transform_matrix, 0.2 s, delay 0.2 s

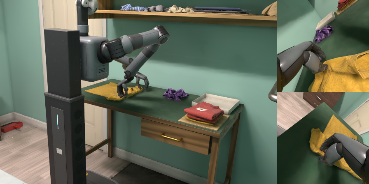R 401 -41 31, 0 -16 -99, 4 99 -16, 20, tips 16 29 124, 25 65 125, 6 65 124, -14 65 121. L 665 -40 32, 6 -15 -99, -35 92 -17, 21, tips 17 -28 124, 25 -65 124, 6 -66 124, -14 -66 121. Base. Camera -1134 -1156 637, 80 52 -29, 55 -84 3
right matrix: -0.999 0.042 -0.002 0.401 0.042 0.987 -0.158 -0.041 -0.005 -0.158 -0.987 0.031; gripper: 0.020; thumb: 0.016 0.029 0.124; index: 0.025 0.065 0.125; middle: 0.006 0.065 0.124; ring: -0.014 0.065 0.121
left matrix: -0.936 -0.347 0.064 0.665 -0.352 0.923 -0.154 -0.040 -0.006 -0.166 -0.986 0.032; gripper: 0.021; thumb: 0.017 -0.028 0.124; index: 0.025 -0.065 0.124; middle: 0.006 -0.066 0.124; ring: -0.014 -0.066 0.121
base: 0.000 0.000 0.000

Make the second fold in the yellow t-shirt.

right matrix: -1.000 0.026 0.002 0.402 0.025 0.971 -0.239 -0.045 -0.008 -0.238 -0.971 0.032; gripper: 0.034; thumb: 0.016 0.021 0.124; index: 0.026 0.072 0.125; middle: 0.006 0.072 0.125; ring: -0.015 0.073 0.121
left matrix: -0.947 -0.313 0.080 0.665 -0.323 0.918 -0.230 -0.044 -0.001 -0.244 -0.970 0.032; gripper: 0.034; thumb: 0.017 -0.021 0.124; index: 0.025 -0.072 0.124; middle: 0.006 -0.072 0.124; ring: -0.014 -0.072 0.121
